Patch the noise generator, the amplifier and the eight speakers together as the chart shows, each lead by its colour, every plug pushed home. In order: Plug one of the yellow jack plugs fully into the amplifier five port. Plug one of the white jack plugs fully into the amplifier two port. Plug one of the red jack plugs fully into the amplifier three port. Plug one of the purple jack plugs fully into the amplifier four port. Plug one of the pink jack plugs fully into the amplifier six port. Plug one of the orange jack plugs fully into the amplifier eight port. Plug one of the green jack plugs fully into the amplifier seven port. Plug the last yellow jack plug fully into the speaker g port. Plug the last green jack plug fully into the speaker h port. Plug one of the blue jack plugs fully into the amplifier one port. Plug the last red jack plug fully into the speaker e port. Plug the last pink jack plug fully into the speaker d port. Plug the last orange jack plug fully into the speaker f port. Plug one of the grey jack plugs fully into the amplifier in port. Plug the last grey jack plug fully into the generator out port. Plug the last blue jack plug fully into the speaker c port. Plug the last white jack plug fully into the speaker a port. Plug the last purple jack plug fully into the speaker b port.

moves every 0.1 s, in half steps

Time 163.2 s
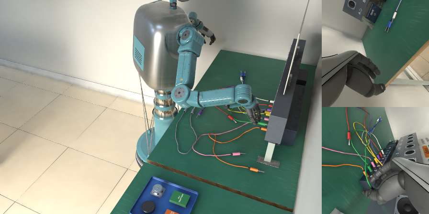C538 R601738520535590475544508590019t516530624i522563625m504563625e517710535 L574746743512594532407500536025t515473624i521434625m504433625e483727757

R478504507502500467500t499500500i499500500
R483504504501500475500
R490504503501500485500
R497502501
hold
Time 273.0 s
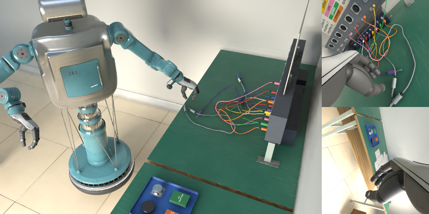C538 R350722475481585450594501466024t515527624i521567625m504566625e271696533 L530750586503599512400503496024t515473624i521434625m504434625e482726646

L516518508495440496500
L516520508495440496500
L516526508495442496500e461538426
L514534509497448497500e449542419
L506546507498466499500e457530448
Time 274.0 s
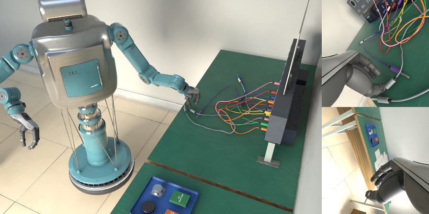C538 R350722475481585450594501466024t515527624i521567625m504566625e271696533 L534763589500600508420505440024t515473624i521434625m504434625e472735627

hold
hold
L503516497500496500500
L506532496500492500500
L507542494500490500500
L504540495500490500500
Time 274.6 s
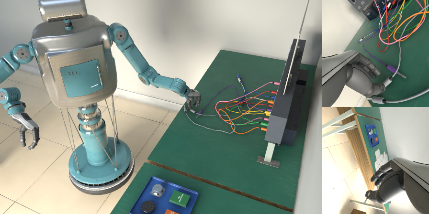C538 R350722475481585450594501466024t515527624i521567625m504566625e271696533 L535768588499600508423505436024t515473624i521434625m504434625e471736624

L501532496
L501522498
L501518498498498499500
L500518500
hold
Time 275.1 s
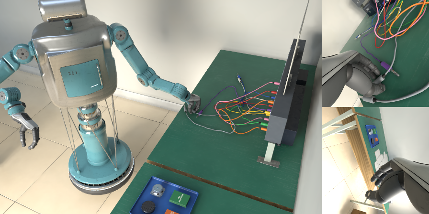C538 R350722475481585450594501466024t515527624i521567625m504566625e271696533 L536775587499600507425504434024t515473624i521434625m504434625e470736623

hold
hold
Lt500497500i500503500m500503500
Lt500495500i500505500m500505500
Li500505500
Lt500494500i500505500m500505500
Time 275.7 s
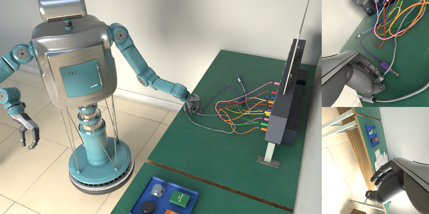C538 R350722475481585450594501466024t515527624i521567625m504566625e271696533 L535775587499600507425504434017t515470625i521438625m504438625e470736623

Lt501494500i500505500m500505500
Lt501494500i500505500m500505500
L501506503i500506500m500505500
Lt501498499i500501500m500505500
L499506502502500501500t501492498i500504499m500501499
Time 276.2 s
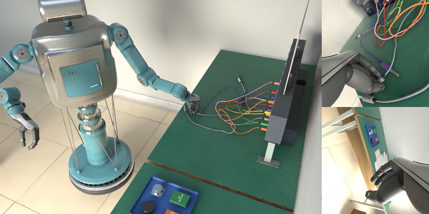C538 R350722475481585450594501466024t515527624i521567625m504566625e271696533 L536775587499600507425504434011t515469625i521443626m504444626e470736623

Lt502484495i499507497m500502498
Lt502478493i499512495m500504497
Lt502477492i499513495m500506497
L501502503t502479493
L501486503
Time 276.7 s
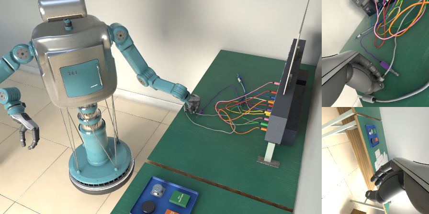C538 R350722475481585450594501466024t515527624i521567625m504566625e271696533 L535775588499600507425504434009t514467625i521443626m504444625e470736623

L501464503
L500438500
L499426504500504500500
L495432519500524500500e514492542
L489450536500546500500e504496581
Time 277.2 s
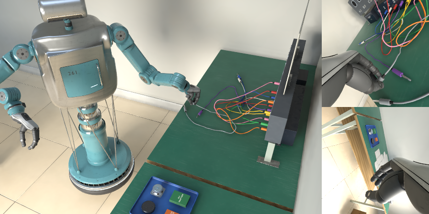C538 R350722475481585450594501466024t515527624i521567625m504566625e271696533 L535759590500600507418504442009t514467625i521443626m504444625e473735626

L483468547500558500500e489496605
L482482549500562500500e478490611
L484490549502564501500
L483490551500564500500
L483490551500564500500
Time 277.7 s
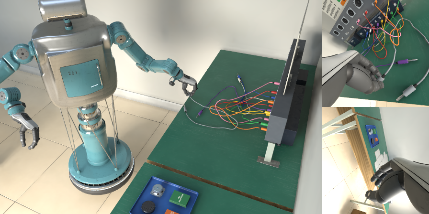C538 R350722475481585450594501466024t515527624i521567625m504566625e271696533 L530755603504600506400505496009t514467625i521443626m504444625e467732655

L482490549500564500500
L484492548500562500500
L485492546499556502500
L489492536500544500500
L493494525500532500500
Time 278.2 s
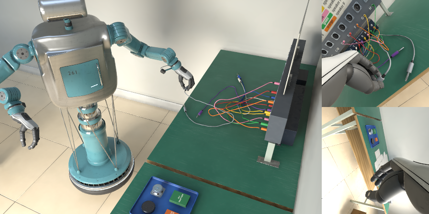C538 R350722475481585450594501466024t515527624i521567625m504566625e271696533 L527752614507600504410505543009t514467625i521443626m504444625e457720677

L495498513500516500500
hold
hold
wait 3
L500502500
hold
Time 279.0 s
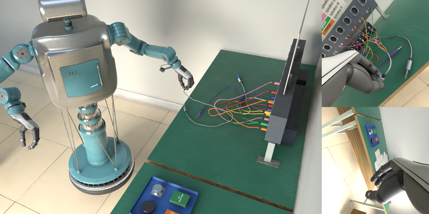C538 R350722475481585450594501466024t515527624i521567625m504566625e271696533 L527752615507600504412505547009t514467625i521443626m504444625e456718680

hold
hold
B501502500
B503508502
B507517504
B511526506
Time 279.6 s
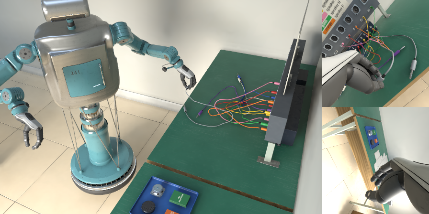C538 R356722475482585450594500466024t515527624i521567625m504566625e276696532 L531752616507600504412505546009t514467625i521443626m504443625e459718681

L504504500499502502500 B515534507
B518542509
L502502501500500500500 B521548510
L502502501 B523553512
B524557513
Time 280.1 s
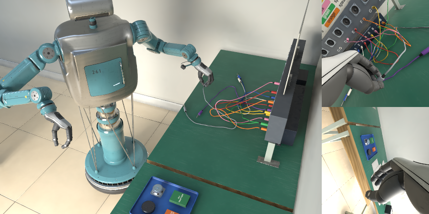C538 R389722475484585449595501470024t515527624i521567625m504566625e304696529 L559752623507600504410505543009t514467625i521443626m504443625e482718684

B525561513
B527563513
B527563514
B526562514
B525560513
